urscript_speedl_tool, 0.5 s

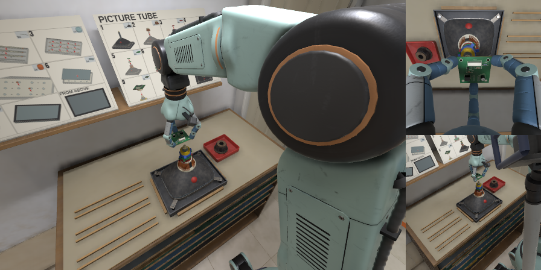R -76 373 412, -1 100 -1, -100 -1 -4, 60, tips 0 -37 146, 35 21 147, -30 19 145. Base. Camera 662, 0 67 74, 100 0 0

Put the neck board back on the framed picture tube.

speedl(in_tool([-0.021, -0.021, 0.035, 0.00, 0.00, 0.02]), a=5)
rq_move(174)
set_thumb([0.000, 0.000, 0.000])
set_index([0.000, 0.000, 0.000])
set_middle([0.000, 0.000, 0.000])
set_base([0.000, 0.000, 0.000])
